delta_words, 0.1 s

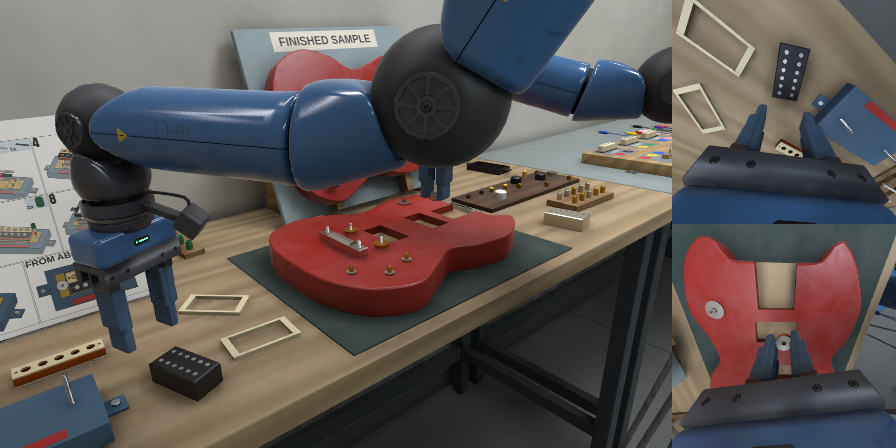R 159 239 786, 1 100 0, 74 -1 -67, 20. L -227 281 459, 0 100 0, -50 0 -86, 48. Base. Camera 340, -2 35 94, 100 5 0

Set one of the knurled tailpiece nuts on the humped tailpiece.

R left 40 near 39 ccw 14 close 9 L right 0 B500500500
